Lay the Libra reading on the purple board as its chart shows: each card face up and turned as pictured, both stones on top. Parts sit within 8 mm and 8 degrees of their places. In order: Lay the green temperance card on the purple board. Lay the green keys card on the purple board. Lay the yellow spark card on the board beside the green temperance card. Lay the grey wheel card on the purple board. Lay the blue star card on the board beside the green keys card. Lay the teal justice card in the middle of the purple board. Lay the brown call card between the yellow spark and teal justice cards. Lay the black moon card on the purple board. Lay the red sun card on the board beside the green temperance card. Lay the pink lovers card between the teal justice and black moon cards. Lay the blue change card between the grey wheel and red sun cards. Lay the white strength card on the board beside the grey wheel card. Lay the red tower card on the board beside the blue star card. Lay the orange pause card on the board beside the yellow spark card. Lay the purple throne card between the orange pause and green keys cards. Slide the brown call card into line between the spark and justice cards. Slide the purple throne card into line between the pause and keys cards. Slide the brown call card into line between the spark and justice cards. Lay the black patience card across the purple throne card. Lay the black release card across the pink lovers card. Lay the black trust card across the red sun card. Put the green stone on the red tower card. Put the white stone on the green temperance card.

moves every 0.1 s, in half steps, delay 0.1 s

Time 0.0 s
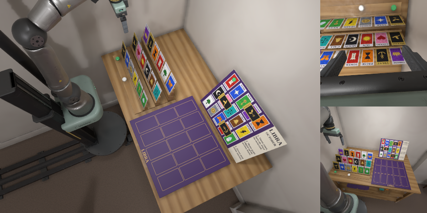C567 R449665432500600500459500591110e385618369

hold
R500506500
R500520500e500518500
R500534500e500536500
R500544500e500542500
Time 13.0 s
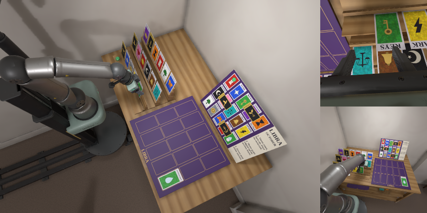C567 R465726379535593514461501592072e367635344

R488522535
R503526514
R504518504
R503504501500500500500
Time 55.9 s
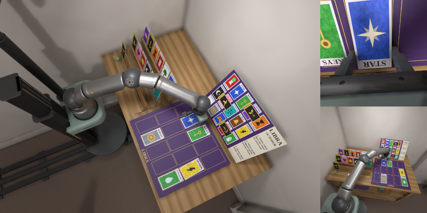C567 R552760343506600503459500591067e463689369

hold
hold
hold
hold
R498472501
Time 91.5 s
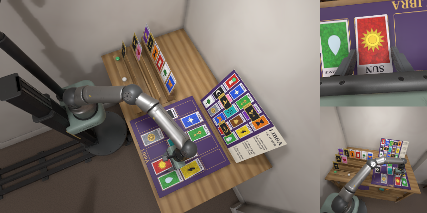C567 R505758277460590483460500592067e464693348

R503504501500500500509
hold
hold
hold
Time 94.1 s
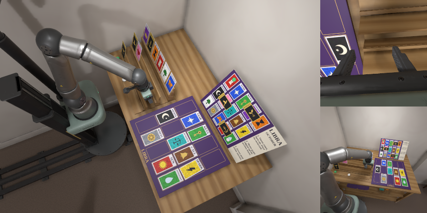C567 R478734372518598507460501592072e387634368

R472480605510500479500e462498378
R471480604510500479500e473502424
R468480603509500482500e480502461
R469482605509502482500
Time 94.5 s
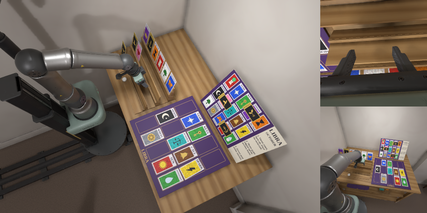C567 R471729395533593514460501592072e381634349

R471482604510502479500
R469484605510500479500
R468484603511500481500
R469486605509500482500
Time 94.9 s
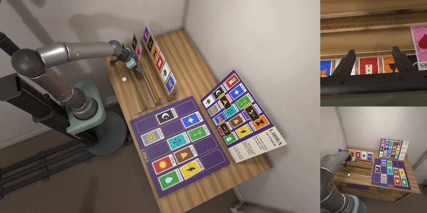C567 R464725419547586520461500592072e378633352

R473488603509500482500
R476492604509500482500
R482498589506500486500
R491506572504500491500
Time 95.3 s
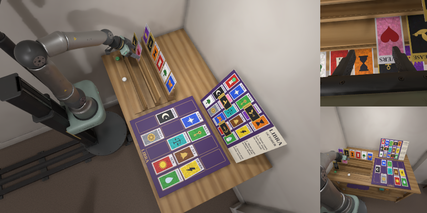C567 R459724441558578524461501592072e379633363

R505516542
R514520520502500499500
R512514505
hold
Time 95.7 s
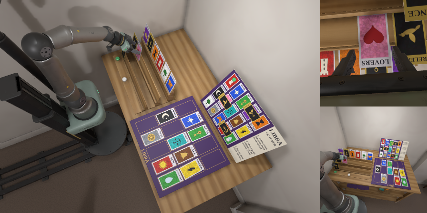C567 R460727447559577525461500592072e382633370

hold
R502504499
R504508500
R507512501
R508510503
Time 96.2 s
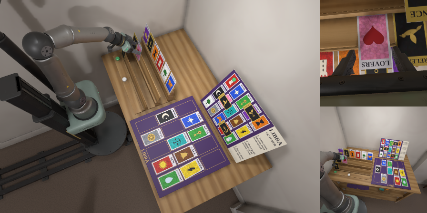C567 R461728447559577525461500592072e382633371

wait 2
R500500500
hold
R500502500
R503504501
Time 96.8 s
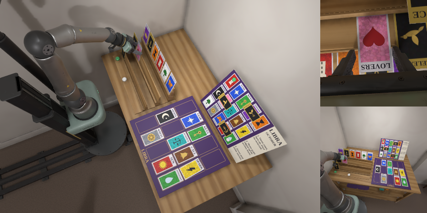C567 R462729447559577525461500592072e383634372

R506508504
hold
hold
hold
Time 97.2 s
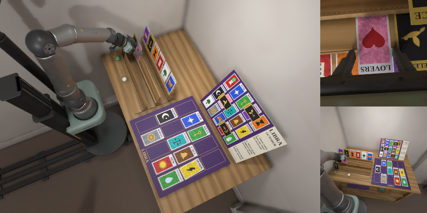C567 R463731448559577525461500592072e383634374

R500500500500500500493
hold
hold
hold
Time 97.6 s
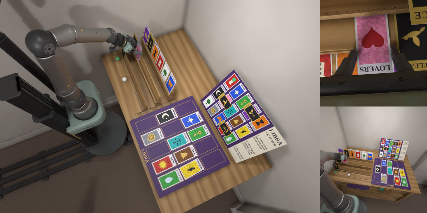C567 R463730448559577525461500592067e383634374

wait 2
R500478500
R499456498
R495448489
R493452477503504501500
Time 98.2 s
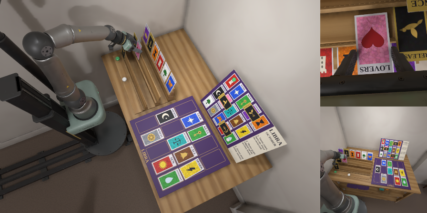C567 R462723447559577525461500592067e381633368

R501458453508512503500
R512468434512522505500
R515478432515528508500
R515486441517530507500
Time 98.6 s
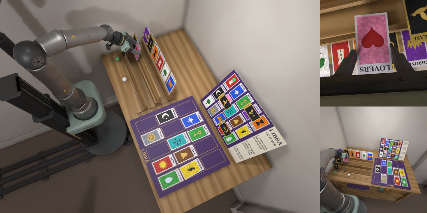C567 R464715434559577523475490596067e377633357

R516488443517532507500e491502464
R517490445517532507500
R518492446517530507500
R520492445517532507500
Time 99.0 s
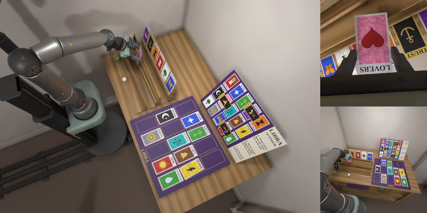C567 R468713422560578519500476597067e374633350

R521494443518532509500
R521494443518530509500
R522494445517530507500
R521496447517532507500
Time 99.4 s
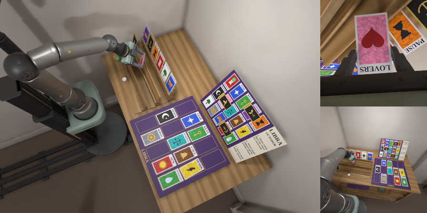C567 R472712409559579516524464590067e372634346

R521496447517532507500
R522496446517530507500
R524498445517530507500
R522500446517532507500
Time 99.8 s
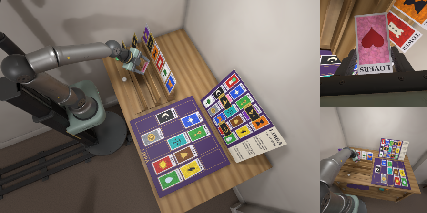C567 R477711397558581512547455576067e371634345

R522500446517532507500e502502495
R522500446517530507500e504500496
R525502447517530507500e505498502
R525504447517532507500
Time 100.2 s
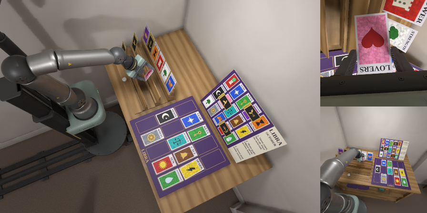C567 R483711385556583510566449555067e372634345

R523504448517532507500
R523504448517530507500
R526506449517530507500
R526508449517532507500
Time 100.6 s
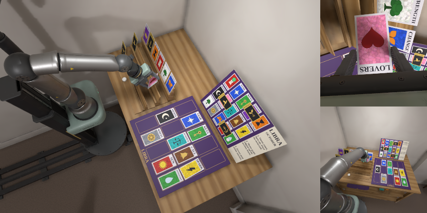C567 R488712374553585508579448531067e374634348

R524510450517532507500
R523512448519530506500
R526514449519530506500
R524516450517532507500
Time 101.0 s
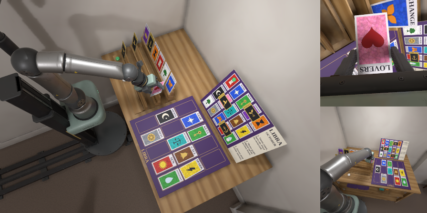C567 R494715362550586508587450503067e380633354

R525518452517532507500
R525520452517530507500
R526522454517530507500
R522524454517532507500
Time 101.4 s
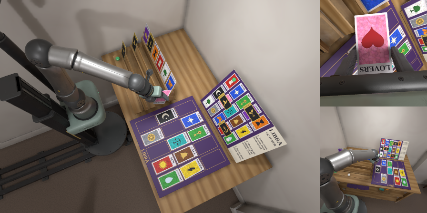C567 R499719352546588508587457476067e390634365

R522526454517532507500
R522530455517530507500e566520539
R522532458517530507500e567522531
R518534460517530507500
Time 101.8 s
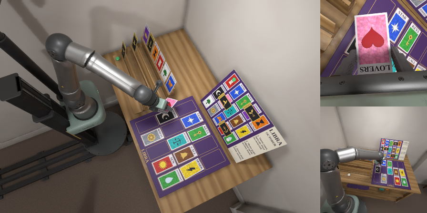C567 R504726342543590509580467450067e404638373

R516538461519530506500
R517540462517532507500
R515540463517532507500
R514542466517530507500
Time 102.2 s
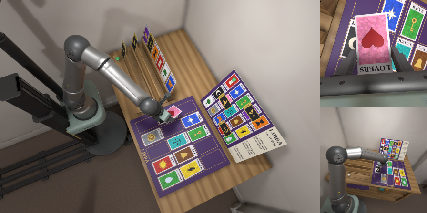C567 R508733334540591511569478431067e415642375

R511546468517530507500
R511550472517530507500
R510552475517530507500
R507556479516528505500
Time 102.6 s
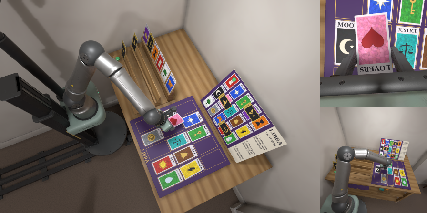C567 R511746327538591515549494413067e430650373

R504552485511520504500
R501544493505510502500
R501524497
R499508498
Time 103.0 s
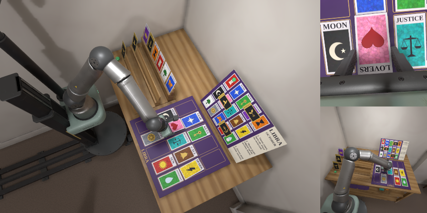C567 R511755325537591516540500408067e436654371

hold
hold
R501508502
R500518500
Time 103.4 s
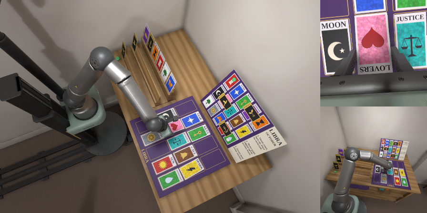C567 R511756325538591516540500408067e436655371

R499520498
R496514497
R497508499
R498504501501500502509
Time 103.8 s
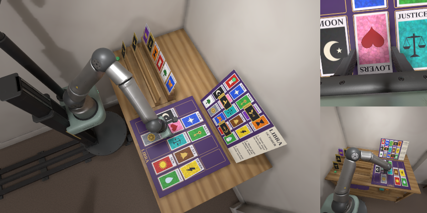C567 R511759324538591516540500408067e437656371

hold
hold
hold
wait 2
R501476502499498498500
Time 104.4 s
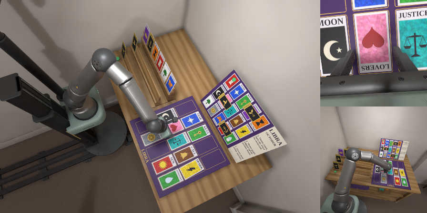C567 R511759325537591517540500408076e437656371

R499452507496494497500e476482514
R495448516492486497500
R496458524487478495500
R497468526483472493500
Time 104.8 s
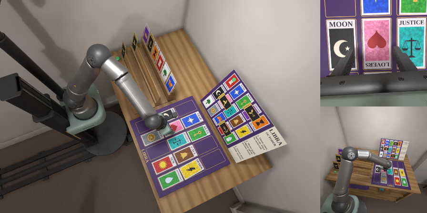C567 R510749328538591515550493413076e431651374

R497476526483468493496
R497480521483468493500
R496482520482470491500
R496484520480470492500
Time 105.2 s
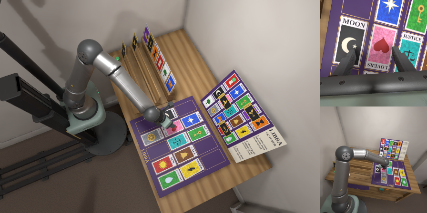C567 R509744333541591512568479430072e423646375

R498486519481468494500
R499486521483468493500
R498486519483468493500
R498484519480468492500
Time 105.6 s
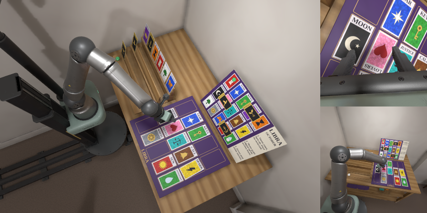C567 R509741337543590509581466452072e417643374

R499486521480470492500
R499486521483470493500
R499486521483468493500
R499486521483468493500
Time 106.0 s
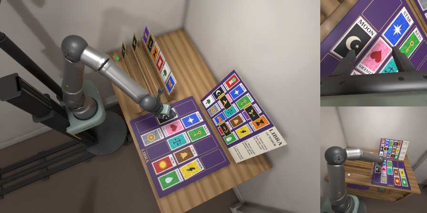C567 R509738342547588507587456479072e411640373

R499484521483468493500
R498484519481470494500
R498486519483470493500
R499486521482468491500
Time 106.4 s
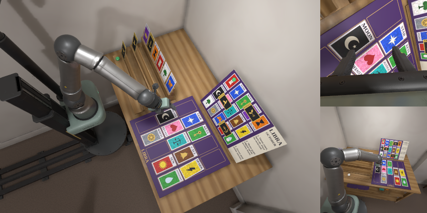C567 R508734346549587507587450503072e407639372

R501484520482468491500
R500484522481468494500
R499486521481470494500
R499484521483470493500
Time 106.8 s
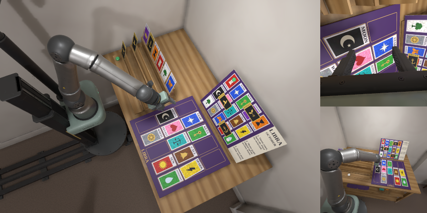C567 R508731351553584508578448534072e402637369

R498484519483468493500
R499486521482468491500
R499484521482470491500
R499484521483470493500
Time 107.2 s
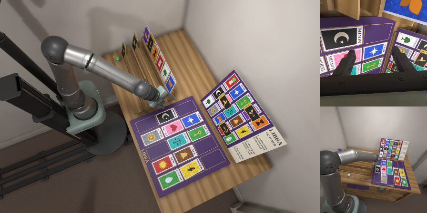C567 R508727355557582509563450559072e397635367

R499484521483468493500
R498484519481468494500
R499484521481468494500
R500484522483468493500
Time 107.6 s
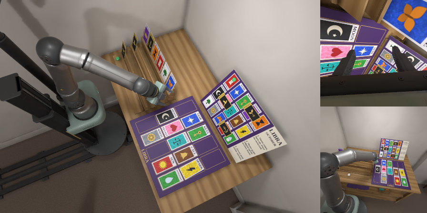C567 R508724360558580512543457579072e394635365

R499486521482470491500
R499486521482470491500
R498484523483468493500
R499486521483468493500
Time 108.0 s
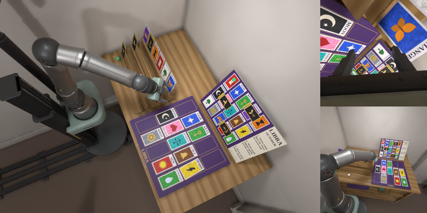C567 R507720365560578516520466592072e391634364

R499486521483468493500
R498486523481470494500
R498486523480470492500
R500486522482468491500
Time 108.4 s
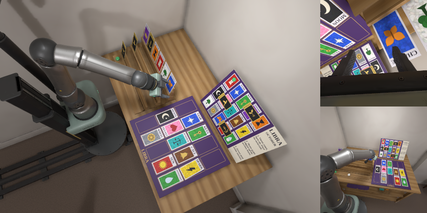C567 R507717370560578519495480598072e390634363

R500488522483468493500
R500488527483470493500
R500488531483470493500
R503492534486474494500
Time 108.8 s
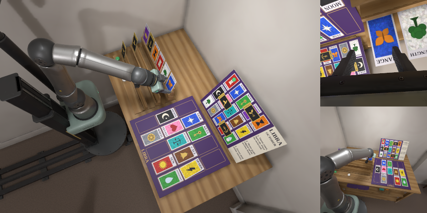C567 R507714376560577523471494595072e389634363

R508498534489482496500
R515512526495490498500
R517520516
R513514507
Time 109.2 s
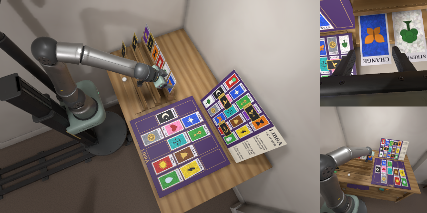C567 R510716381559577525462499592072e392634366

hold
hold
hold
R503506501
R505510502
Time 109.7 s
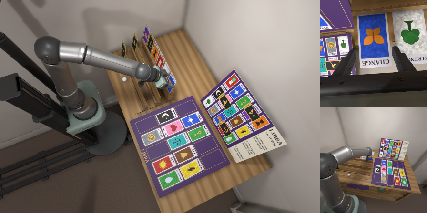C567 R510717382559577525462499593072e394634366

R508512503
R505510502
R503506501
hold
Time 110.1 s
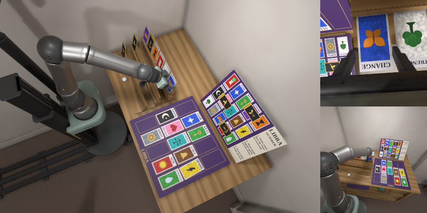C567 R512719382559577525462499593072e396635367

hold
R504504503
R506508504
hold
R501502502
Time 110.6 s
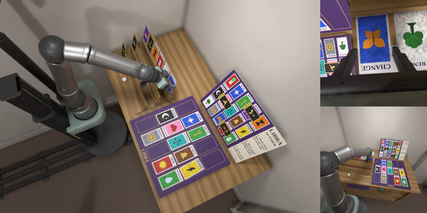C567 R513720383559577525462499593072e397635368

R501500502500500500494
hold
hold
hold
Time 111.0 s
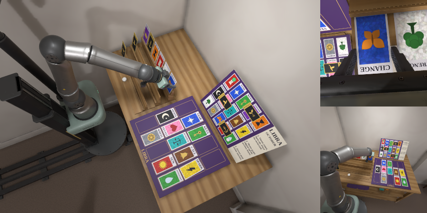C567 R513720383559577525462499593067e397635368

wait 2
R499478498
R496454497
R490444489500502500500
R484448477503506501500
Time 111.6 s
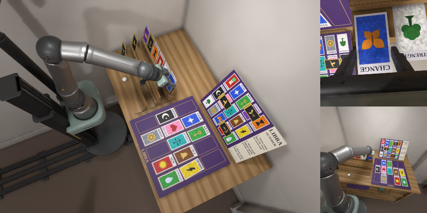C567 R512712382559577524463499593067e393634366

R482464460508514503500
R484482445514524506500
R489496445517530507500
R492504453519532506500
